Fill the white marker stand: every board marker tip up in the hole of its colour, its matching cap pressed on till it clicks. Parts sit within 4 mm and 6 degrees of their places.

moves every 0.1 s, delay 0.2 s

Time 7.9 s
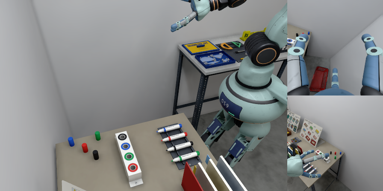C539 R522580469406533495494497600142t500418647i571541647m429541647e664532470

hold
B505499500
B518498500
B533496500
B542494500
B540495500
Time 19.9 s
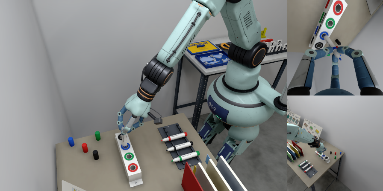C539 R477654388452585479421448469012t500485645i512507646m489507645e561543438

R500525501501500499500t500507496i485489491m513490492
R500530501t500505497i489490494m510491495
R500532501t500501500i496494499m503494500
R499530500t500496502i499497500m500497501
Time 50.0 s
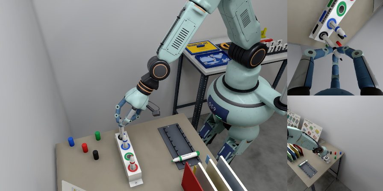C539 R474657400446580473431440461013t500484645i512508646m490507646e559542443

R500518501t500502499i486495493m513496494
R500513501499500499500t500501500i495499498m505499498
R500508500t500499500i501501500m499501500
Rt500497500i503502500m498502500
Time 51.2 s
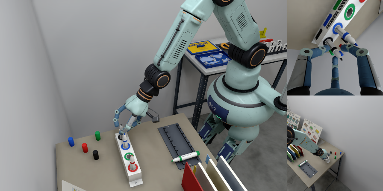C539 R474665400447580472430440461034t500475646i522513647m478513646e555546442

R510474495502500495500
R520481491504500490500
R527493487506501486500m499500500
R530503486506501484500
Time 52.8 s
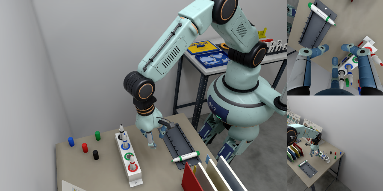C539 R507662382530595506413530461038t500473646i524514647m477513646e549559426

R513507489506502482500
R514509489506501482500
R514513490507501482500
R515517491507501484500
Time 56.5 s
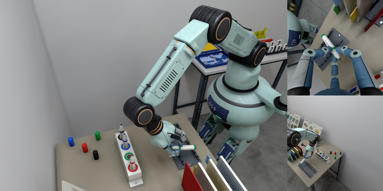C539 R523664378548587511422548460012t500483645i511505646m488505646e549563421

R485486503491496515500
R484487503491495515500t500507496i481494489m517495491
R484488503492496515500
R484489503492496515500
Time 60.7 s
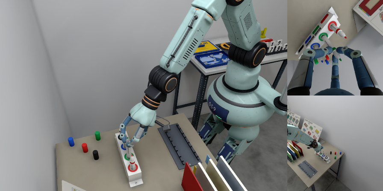C539 R482656376454581464435441452013t500483644i510506646m488507646e561544436

R500501500
R500506501i480494488m520496490
R500513501t499503499
R499517500t499503499
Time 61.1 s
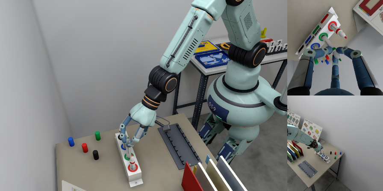C539 R482657376454581464435442452013t500483645i510506646m488508646e560545436

R499518500t499502499i484494491m515495492
R500514500t500501500i493498497m506499497
R500508500t500499500i501500500m499500500
Rt500497500i502502500m498502500
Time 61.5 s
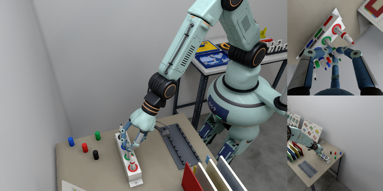C539 R482664376454581464434442452013t500483645i510506646m488507646e557548433

Rt500495500i504503500m496503500
Rt500490501i511507500m491505500
Rt500493501i510506500
Rt500498501i507504500m494503500
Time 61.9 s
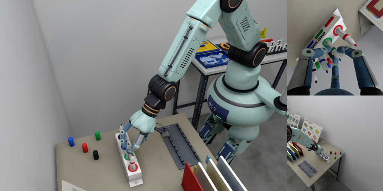C539 R482665376454581464435442452028t500475646i517510646m482511646e557548433

Ri503501500m498501500
R500499500
R500488500
R499476501t500498500i502501500m498500500
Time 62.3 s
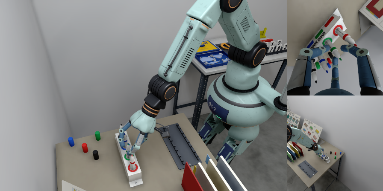C539 R482664376454581464435441452034t500475646i522513646m478513646e557548433

R495469507501504498500
R488471514503508495500
R481479521505512494500
R476488526506515493500
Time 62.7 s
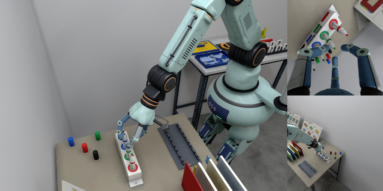C539 R479653379454583468430445455037t500473646i523513646m477513646e561543437

R469498529507516492500
R463506531507515492500
R460515531505513493500
R460521529504511495500
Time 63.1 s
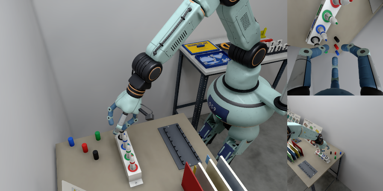C539 R467651392459590486416457468038t500473646i523514646m476513646e555547438

R462526527504510496500
R466529523504508497500
R476531517503506498500
R487528509501503499500
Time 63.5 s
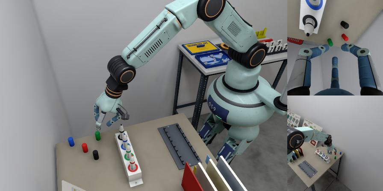C539 R449664405466594498408466480038t500473646i523514646m476513646e541561437

R495517504
R499507501
hold
hold
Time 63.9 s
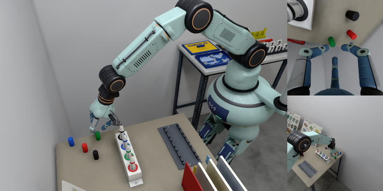C539 R447670407466594499408467481038t500473646i524514646m476513646e537566437

hold
R499508500
R498517501
R498521502
R498520501t500505500i495497500m505498500
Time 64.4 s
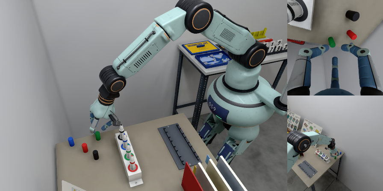C539 R447673407466594499408467481038t500473646i524514646m476513646e535568436

R499518500t500503499i497498499m503499499
R499513500t500511496i485492494m515492494
R500507500t500504500i496498500m504498500
R500502500t500502501
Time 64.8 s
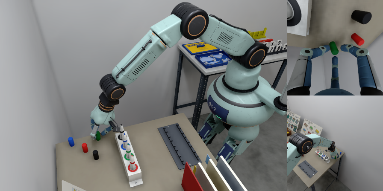C539 R446681407466594499408467481031t500477646i520512646m480512646e533573436

Rt500498501i502501501m498501501
Rt500512495i485491492m516491492
Rt500523487i472483480m528484480
Rt500498502i503501502m497502502
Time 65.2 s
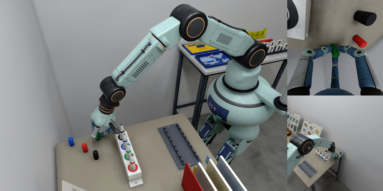C539 R446682407466594499408466481019t500482645i514509644m486508644e533573436

Rt500507497i491495496m509495496
Rt500517491i479488486m521488486
Rt500525484i470483476m530483476
Rt500524485
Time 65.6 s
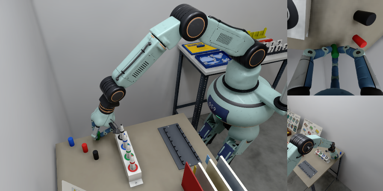C539 R446682407466594499408466481016t500483645i513507645m487507644e533573436

R500499500m528485478
R500488500
R501476499
R506468492500498499500t500522486
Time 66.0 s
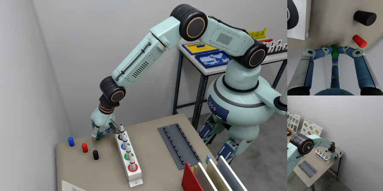C539 R446681407466594499408467481013t500484644i512507644m488507644e534572436

R513465484501496498500
R520465476501494497500
R525467472501492496500
R529471471501490495500
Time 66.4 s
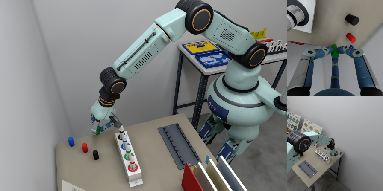C539 R451665401468595498408469476013t500484644i512507644m488507644e540563435

R532473471501489494500
R533474472501489494500
R533475473501488494500
R533478473501488494500
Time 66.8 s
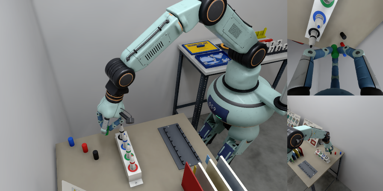C539 R463654390475597495411475463013t500484644i512507644m488507644e548556433

R532482474501489494500
R525493480501491495500
R517503487501494497500
R509505493500497498500
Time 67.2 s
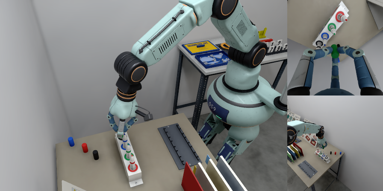C539 R478646378484599494417483447013t500484644i512507644m488507644e553553430

hold
hold
hold
hold
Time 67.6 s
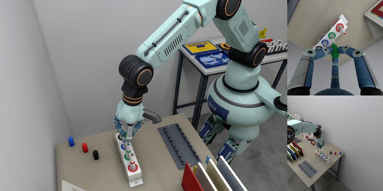C539 R481647376486599493418485444013t500484644i512507644m488507644e554553429

R499506500500500498500
R498512499500500497500
R498516499
R499516500500500499500
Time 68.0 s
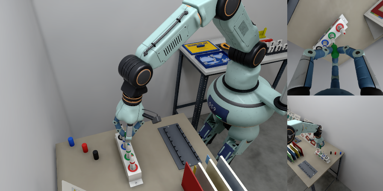C539 R481649376488599493418486444013t500484644i512507644m488507644e552555428

R501516500
R501517500
R500516500
R500514500
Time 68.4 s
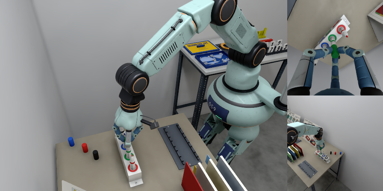C539 R480656375489599493418487445013t500484644i512507644m488507644e550558427

R500510500
R500509500
R500505500
R500500500
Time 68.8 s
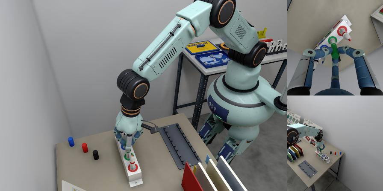C539 R481659376489599493418487445013t500485643i512507644m488508643e549558427

R500496500
R499493500
R499493500
R500497500
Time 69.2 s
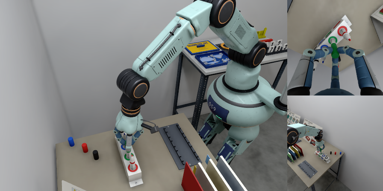C539 R480658376489599493418488444013t500485643i512507644m488507644e550558427

hold
hold
hold
R500505500t500512494i485491490m515491490
R500508500t500501500i499500500m501500500
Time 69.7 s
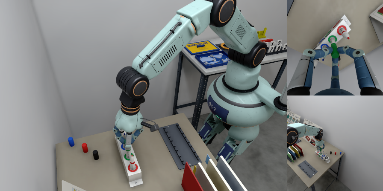C539 R480657376489599493418487444013t500485643i512507644m488507644e550557427

R500506500t500498500i502501500m498501500
R500502500t500496500i503502500m497502500
Rt500493501i506504501m493504501
Rt500491502i509505502m491505502
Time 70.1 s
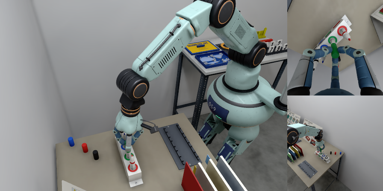C539 R480659376489599493418487444018t500482644i514508644m486508644e549558427

Rt500494502i507504502
hold
Rt500499501m498501501
hold
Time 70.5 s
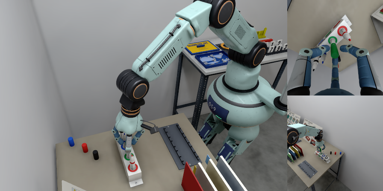C539 R480659376489599493418487444035t500474646i522513646m478513646e549558427

hold
R500489500
R499478500
R495475502499503502500
R490481505498506504500
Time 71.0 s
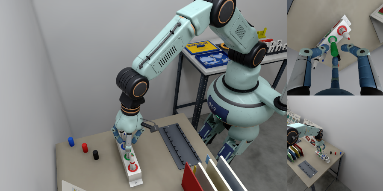C539 R480653376489599493418487445037t500473647i523513646m477514647e550557428

R482493507497509507500
R477507509497512508500
R473514509497514509500
R472515508497513509500
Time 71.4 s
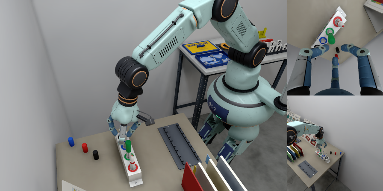C539 R473651378479598492413478456037t500473647i523513646m477514647e551555430

R470516507496513510500
R467518507496513510500
R466523506497512509500
R470527504497511508500
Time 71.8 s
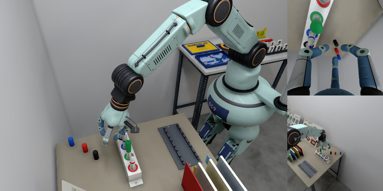C539 R459658382465593492410464476037t500473647i523513646m477514647e546560429

R480527502498507505500
R491524501499503503500
R497515500
R500505500
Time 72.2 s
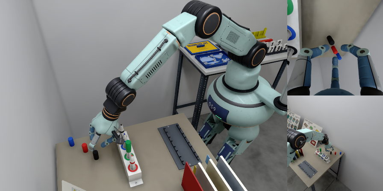C539 R450670383457590494411456487037t500473647i523513646m477513647e540568427

hold
hold
hold
R498509500
R496517500
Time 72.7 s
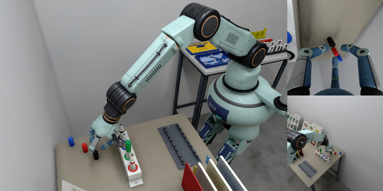C539 R450670383456590493411456487037t500473647i523513646m477513647e540569427

R495521500
R497519500t500505500i496497500m505497500
R499517500i492495500m509495500
R499513500t500505500m506496500
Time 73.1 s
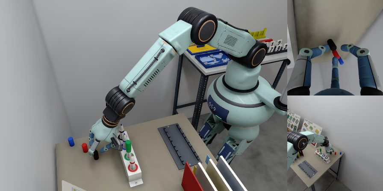C539 R448677383457590494411456487037t500473647i523513646m477513647e537574425

R499507500t500505500i496498500m505497500
R500502500t500505500i497499500m503498500
Rt500506498i493496497m508496497
Rt500516492i480488488m521488487
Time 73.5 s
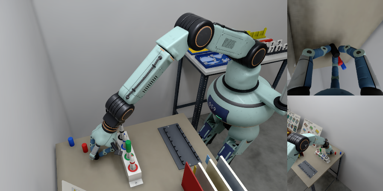C539 R448682383456590493411456487021t500481647i516509646m484509647e536576425

Rt500521488i474485482m527484481
Rt500517491i478488486m522488486
Rt500515492i481490488m520490488
Ri482490489m519490489
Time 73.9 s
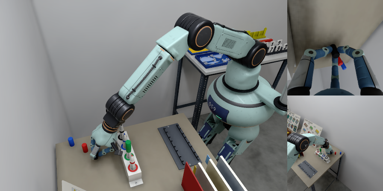C539 R448682383456590493411456487014t500483646i513507645m487507645e537576425

Rt500514493
Rm518491489
R500498500t500510495i486493493m514493492
R500489500i487493493
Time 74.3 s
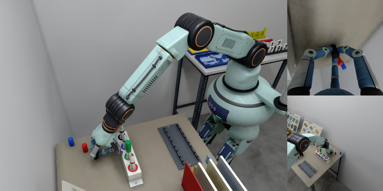C539 R448682383457590493411456487015t500483646i513507645m487507645e536576425

R501478501
R506469504500499498500
R513465509501497495500
R520463515502495494500t500511495i485492492m515493492
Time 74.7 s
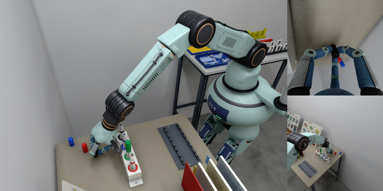C539 R449673384457590493411457486015t500483646i513507645m487507645e539571427

R526463518502494493500t500512494i484491491m516492491
R528464519502494491500t500514493i482490489m518491489
R528466520502494491500t500516492i480489488m520490488
R527469520502494491500i481489488
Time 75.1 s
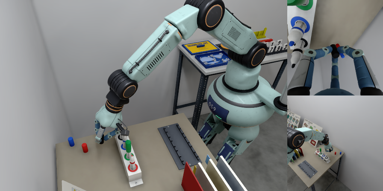C539 R458660390465594492409465479015t500483646i513507645m487507645e546557434

R526472519502494492500t500515492
R521484514501495493500i482490488m519490488
R515496510501497495500
R507502506501499497500t500512494i485492491m516492491
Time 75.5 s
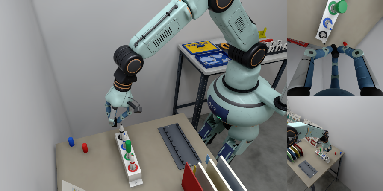C539 R470647398477597492408475470015t500483646i513507645m487507645e553547440

R502501502t500509495i488493493m513494493
Rt500510495m514494493
hold
Rt500512494i486493492m515493492
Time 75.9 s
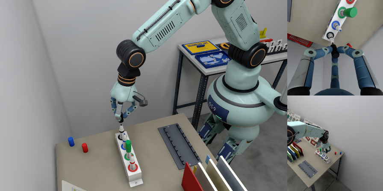C539 R473647400481598492407479469015t500483646i513507645m487507646e554547441

hold
Ri485492491
Rm516493491
R500501500
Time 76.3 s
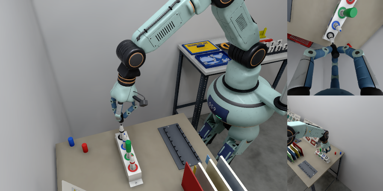C539 R473647400481598493407479469015t500483646i513507645m487507646e554547441

R500506499500500502500
R500511498499500503500
R501514499
R500516500500500501500
R500517500500500501500
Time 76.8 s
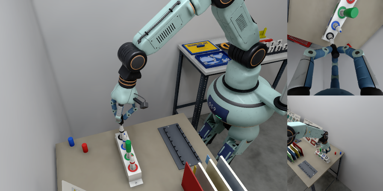C539 R473650399478597492408477469015t500483646i513507645m487507646e553547440

R500517500
R500516500
R500513501
R500509501
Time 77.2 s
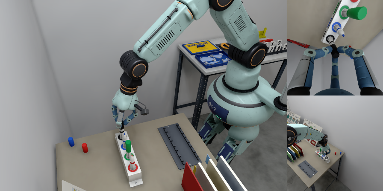C539 R473659399477597492408476469015t500483645i513507645m487507645e551550439

R500509500t500515492i481489488m519490488
R500504500t500518490i477486484m523486484
R500498500t500520489i473484480m527483480
R499494500t500521488i471483478m528483478
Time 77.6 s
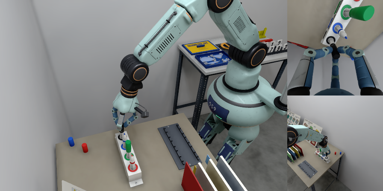C539 R473660399477597491408475469014t500485644i513507645m488508645e551550439

R499491500
R500493500t500517491i478488485m523487485
Rt500514493i481489488m520489488
hold
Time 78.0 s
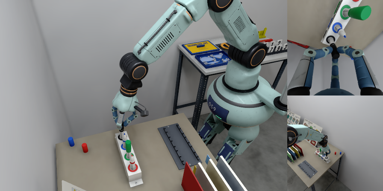C539 R473657399477597492408476469014t500484645i512507645m487507645e552549439

Rm520488487
hold
Rt500514493i481490488m519489487
hold
hold
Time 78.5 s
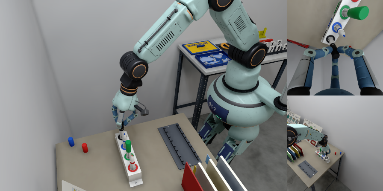C539 R473657399477597492408476469014t500484645i513507645m487507645e552549439

Rt500513494i482490489m518489489
hold
hold
hold
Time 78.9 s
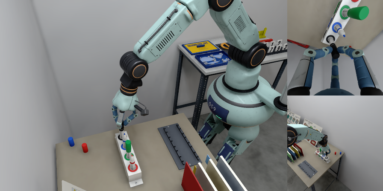C539 R473657399477597492408476469014t500483645i512507645m487507645e552549439

Ri483490490m518490489
hold
hold
Rt500512494i484491490m517491490
hold
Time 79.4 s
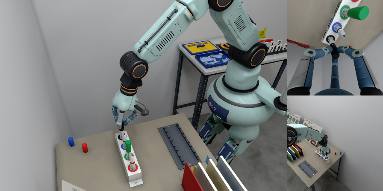C539 R473657399477597492408476469015t500483645i513507645m487507645e552549439

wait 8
R500505500t500508497i489494494m511494494
R500510500t500502499i497499499m503498499
R500508500t500498500i501501500m499501500
Rt500497500i503502500m497502500
R500502500t500494500i507503500m494504500
